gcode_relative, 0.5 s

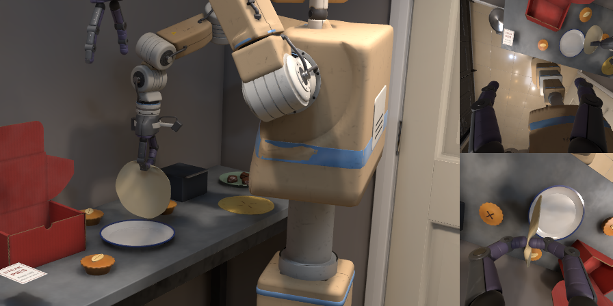R 456 -166 156, 2 0 -100, -10 100 0, 0, tips 0 -22 130, 0 -5 128. L 399 154 493, 1 0 -100, 0 -100 0, 126, tips 0 75 146, 0 -74 147. Base. Camera -261 1464 681, 28 -92 -26, -95 -30 3

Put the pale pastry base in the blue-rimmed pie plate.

T1 G91 G1 X-3.0 Y31.0 Z-43.2 A0.0 B0.0 C0.0 S0.0
